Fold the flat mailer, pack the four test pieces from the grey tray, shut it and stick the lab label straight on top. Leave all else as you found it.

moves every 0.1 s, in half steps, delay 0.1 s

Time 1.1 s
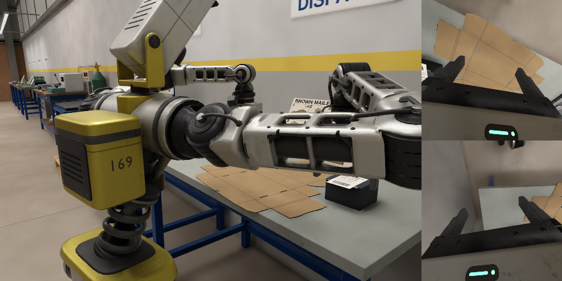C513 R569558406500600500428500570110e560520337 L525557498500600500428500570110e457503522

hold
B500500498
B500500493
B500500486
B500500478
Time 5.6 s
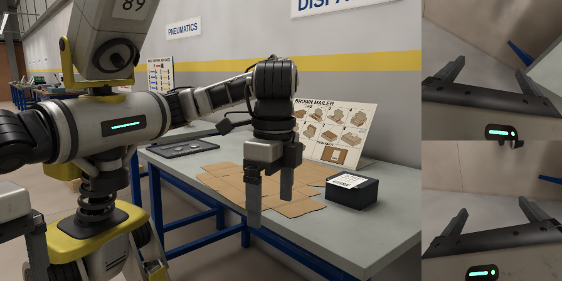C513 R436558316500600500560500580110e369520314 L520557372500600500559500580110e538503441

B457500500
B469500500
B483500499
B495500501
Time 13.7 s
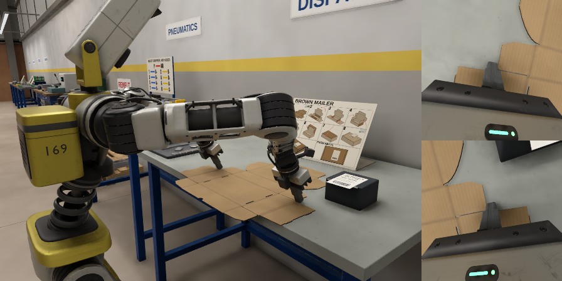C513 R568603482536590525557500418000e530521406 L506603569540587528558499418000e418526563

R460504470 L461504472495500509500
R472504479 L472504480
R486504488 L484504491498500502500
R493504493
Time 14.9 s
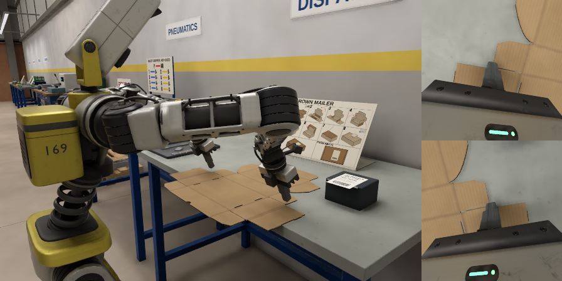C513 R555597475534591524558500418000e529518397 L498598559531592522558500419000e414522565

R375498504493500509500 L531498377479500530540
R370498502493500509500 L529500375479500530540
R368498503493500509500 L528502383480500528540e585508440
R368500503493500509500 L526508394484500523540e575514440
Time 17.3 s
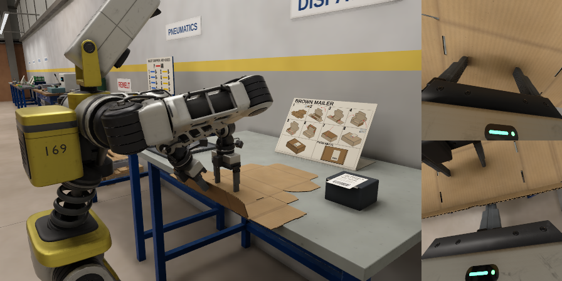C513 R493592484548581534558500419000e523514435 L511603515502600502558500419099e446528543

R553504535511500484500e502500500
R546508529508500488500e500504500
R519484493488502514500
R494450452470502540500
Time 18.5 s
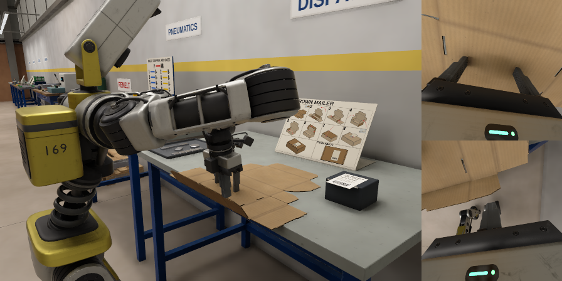C513 R508584450511599508558500419000e524509380 L511603515502600502558500419099e446527543

R509554505e511534514
R512552508e511530518
R528532520e510516521
R544510533
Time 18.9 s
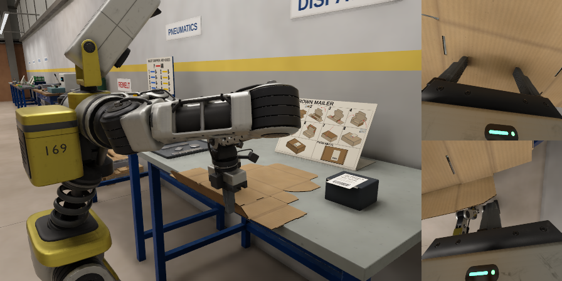C513 R510595448508599506558500419000e525515380 L511603515502600502558500419099e446527543

R553498537500500498500
R556498543502500498500
R549502548502500498500
R536502553502500498500
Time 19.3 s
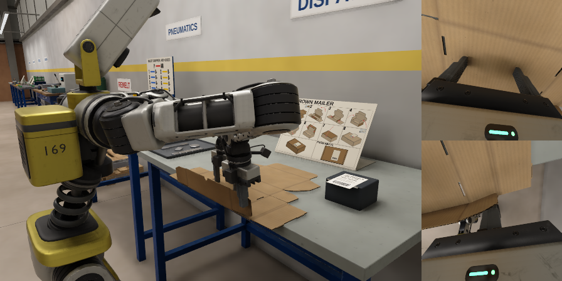C513 R521594457510599507558500419000e527515385 L510603515502600502558500419099e446527543

R518496558502500498500
R500490559502500498500
R486484557501500496500e504484560
R475482555503502495500e502480557
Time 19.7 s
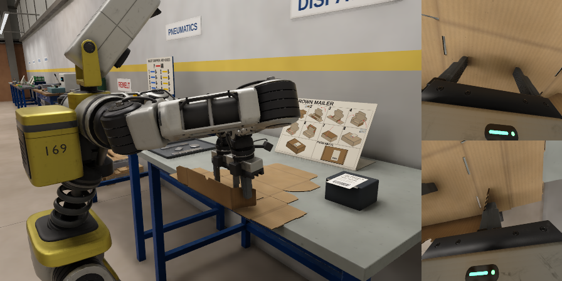C513 R524593467511599508558500419000e529514396 L510603515502600501558500419099e446528543

R464486549
R457492542504500497500
R447502534
R444510526502500498500
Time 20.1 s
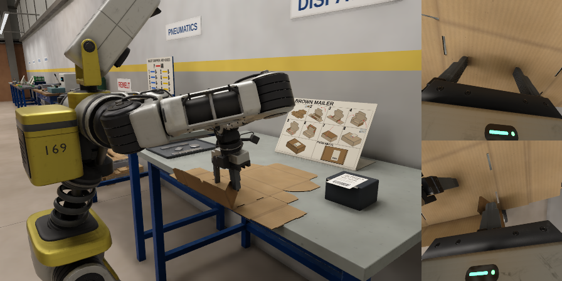C513 R517590478514599510558500418000e529511407 L510603515502600501558500419099e446527543

R442518516503500495500
R446522505
R468516502
hold
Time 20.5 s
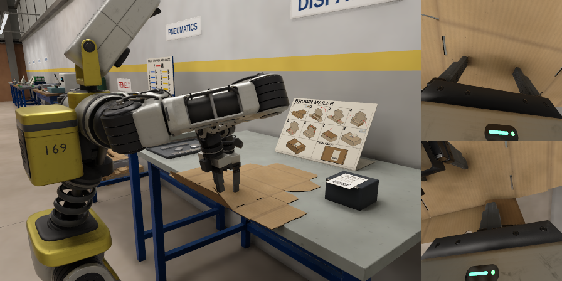C513 R504594481517598512558500419000e528512417 L510603515502600501558500419099e446527543

R500502500500500500500
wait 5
R502502500
hold
hold
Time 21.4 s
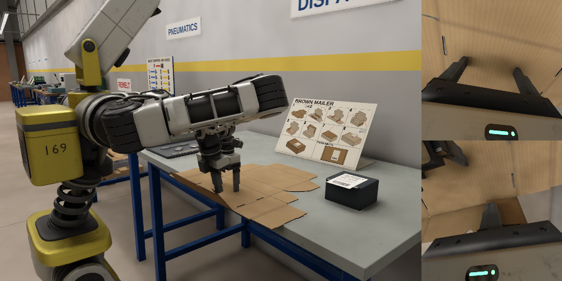C513 R503594481517598512558500418000e528513417 L510603515502600501558500419099e446527543

hold
R501508520500498500500 L502486514498500502500
R503514540e492504538 L507460529496498499497
R503514550500496500500 L505450554482500481500
R500514547 L492460572465504463494
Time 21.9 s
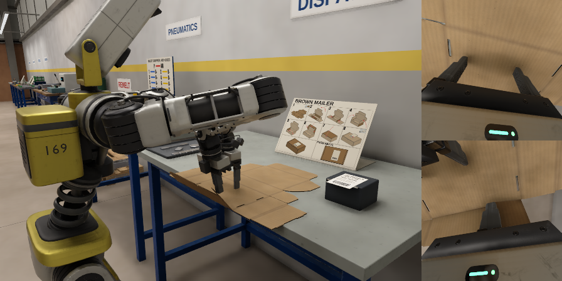C513 R504596485517598512559500419000e527514421 L511600518502600500559499419097e445526544

R496518533 L485466590453508453500
R495522517 L480468597448510448496
R495524509 L477466601448510446500
R493522507 L476464606448510446495
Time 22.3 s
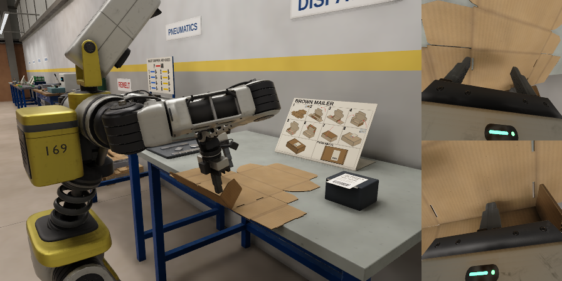C513 R503599493516598512560500420000e526516428 L509592533528592473550462422087e420531562

R497520505 L476462606448510446500
R501516504 L477466601450508448500
R502514502 L481498578462506458500
R502516500 L488534549475506472500
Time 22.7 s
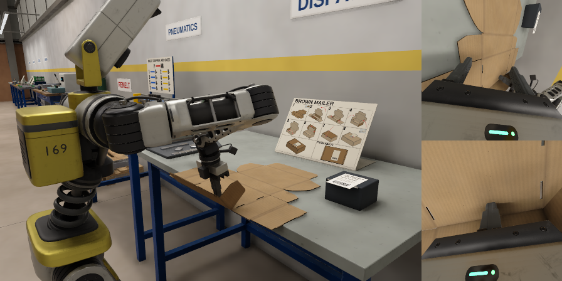C513 R502603494517598512560500420000e526519430 L503583559558552438517417446082e405545565

R502512500 L496536521485504486500
R500506500 L500516502495502497497
L502502498500500500497
hold
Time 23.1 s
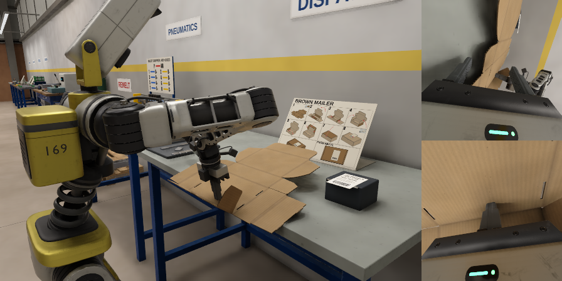C513 R503605494517598512560500420000e525520431 L501588566563536431504410456079e411552561

L500502500
hold
hold
L519508480497500505500
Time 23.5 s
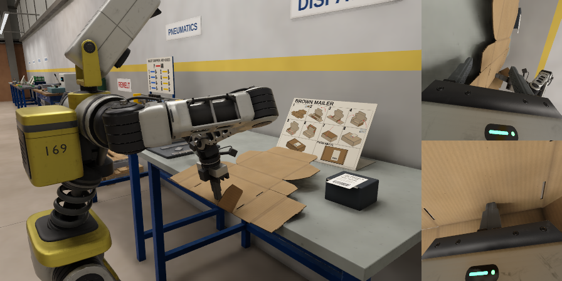C513 R502605494517598512560500420000e525520431 L501588566563536431504410456079e411552561

L536514461493500507500
L542510450495502507500
L537504455498500502470
L522498474500500500500
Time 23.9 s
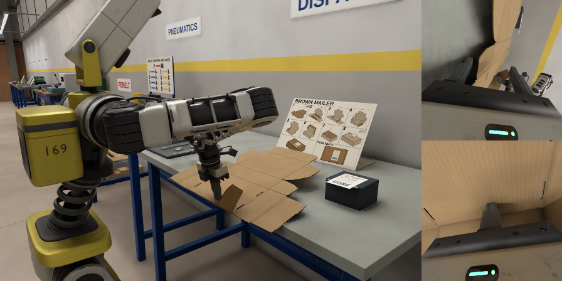C513 R502605494517598512560500420000e525520431 L507590559561537430508409459079e415553559

L503498495500500500460
L497498505500500500469
L497498505
L499498504
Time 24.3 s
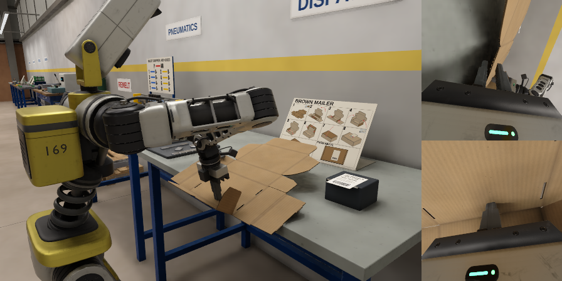C513 R503605494517598512560500420000e525520431 L509590556561537430508409459018e415553559

hold
hold
L500500500500500500482
hold
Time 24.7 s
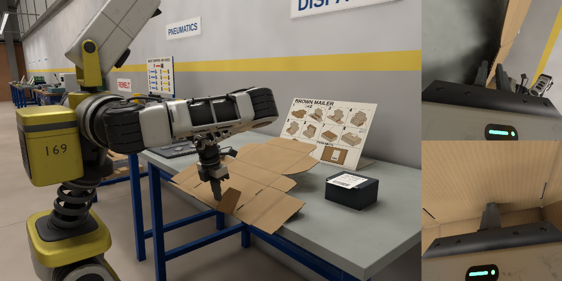C513 R502605494517598512560500420000e525520431 L509590557561537430508409459018e415553559

hold
hold
hold
R505478503502500498500 L499500496521494506500
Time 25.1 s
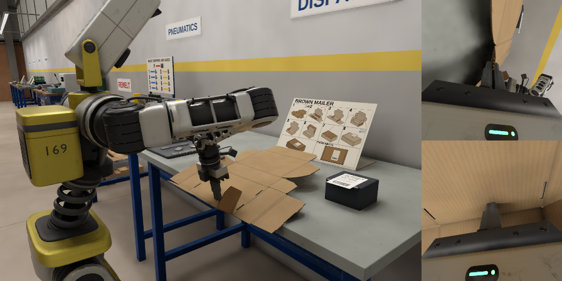C513 R502605494517598512560500420000e525520431 L509590556561537430507409459002e415553559

R509456507503500495540 L499500492545488512500
R528458523512500486540 L498496486555484515500
R557476547520500474540e494484511 L497498484558484516500
R578488563524500465540e493492517 L501500482558482518500
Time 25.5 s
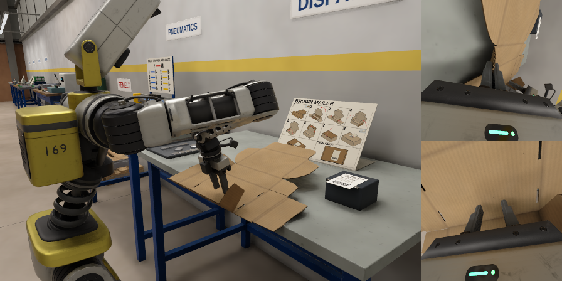C513 R505599496522596517560500420040e525517430 L509589555562558448519424437002e406546564

R583492571528500463540e492508524 L502500477558478518500
R571508557521500472520e494518521 L504500475556478521500
R547526538511500484500 L506500475555476525500
R526534520505500493500 L508502478554474529500
